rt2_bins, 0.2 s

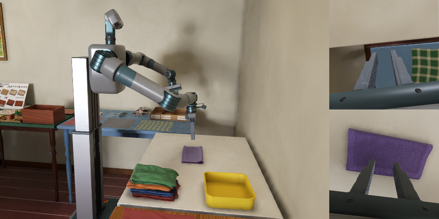R 591 7 898, 9 -9 -99, 3 -100 9, 42. L 459 464 1012, 25 -21 -94, -97 0 -26, 30. Base. Camera 571 -1730 1472, -9 97 -22, 99 10 2

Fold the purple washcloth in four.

0 118 131 128 128 128 128 172 128 128 128 128 128 128 195 138 126 128
